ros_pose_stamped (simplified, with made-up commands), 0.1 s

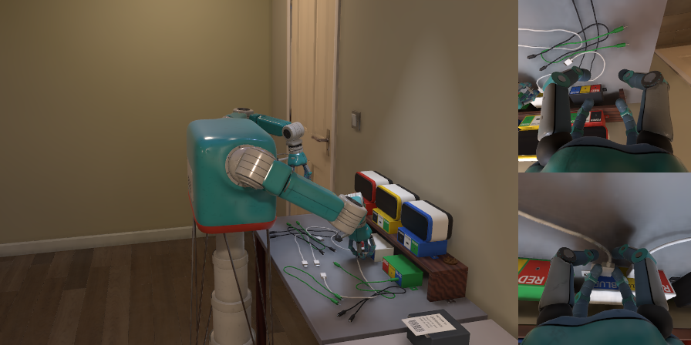R 496 -25 27, 26 2 -97, 58 79 17, 30, tips 0 -20 121, 22 0 123, 0 23 124, -13 0 122. L 353 330 217, 15 -1 -99, -61 78 -10, 55, tips 0 34 123, 34 0 123, 0 -34 123, -34 0 123. Base. Camera -229 -1583 816, 20 94 -27, 98 -21 -1
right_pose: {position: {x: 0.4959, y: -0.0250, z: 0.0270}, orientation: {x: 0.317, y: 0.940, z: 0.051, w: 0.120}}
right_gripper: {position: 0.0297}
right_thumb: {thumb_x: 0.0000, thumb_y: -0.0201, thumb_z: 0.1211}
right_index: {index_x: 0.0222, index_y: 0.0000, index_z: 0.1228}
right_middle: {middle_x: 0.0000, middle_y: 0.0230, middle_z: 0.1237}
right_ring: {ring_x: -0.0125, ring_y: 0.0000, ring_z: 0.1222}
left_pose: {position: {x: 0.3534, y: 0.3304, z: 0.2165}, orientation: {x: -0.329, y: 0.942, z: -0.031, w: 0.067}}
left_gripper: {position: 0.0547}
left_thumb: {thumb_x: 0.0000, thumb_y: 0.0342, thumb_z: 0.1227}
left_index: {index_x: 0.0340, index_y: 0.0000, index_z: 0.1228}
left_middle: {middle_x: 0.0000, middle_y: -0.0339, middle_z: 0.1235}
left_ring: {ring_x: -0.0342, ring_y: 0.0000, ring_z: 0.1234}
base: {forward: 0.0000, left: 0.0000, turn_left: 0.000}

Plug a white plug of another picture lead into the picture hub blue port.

right_pose: {position: {x: 0.4954, y: -0.0246, z: 0.0286}, orientation: {x: 0.318, y: 0.939, z: 0.053, w: 0.119}}
right_gripper: {position: 0.0305}
right_thumb: {thumb_x: 0.0000, thumb_y: -0.0221, thumb_z: 0.1211}
right_index: {index_x: 0.0242, index_y: 0.0000, index_z: 0.1227}
right_middle: {middle_x: 0.0000, middle_y: 0.0240, middle_z: 0.1237}
right_ring: {ring_x: -0.0135, ring_y: 0.0000, ring_z: 0.1222}
left_pose: {position: {x: 0.3525, y: 0.3302, z: 0.2169}, orientation: {x: -0.329, y: 0.942, z: -0.031, w: 0.067}}
left_gripper: {position: 0.0543}
left_thumb: {thumb_x: 0.0000, thumb_y: 0.0341, thumb_z: 0.1227}
left_index: {index_x: 0.0345, index_y: 0.0000, index_z: 0.1228}
left_middle: {middle_x: 0.0000, middle_y: -0.0344, middle_z: 0.1234}
left_ring: {ring_x: -0.0342, ring_y: 0.0000, ring_z: 0.1233}
